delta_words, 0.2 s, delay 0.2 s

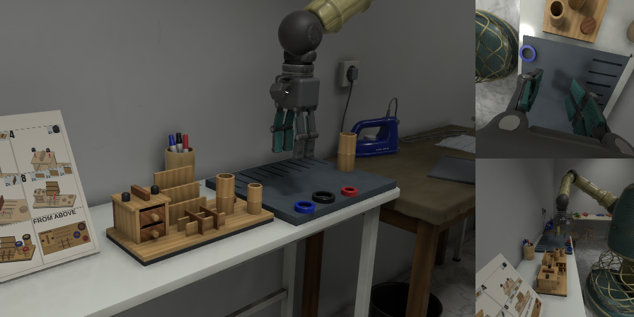R 121 252 957, -1 100 0, -58 -1 82, 53. Camera 377, 1 28 96, 100 -2 0

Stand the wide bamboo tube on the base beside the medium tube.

R right 66 up 9 away 78 ccw 5
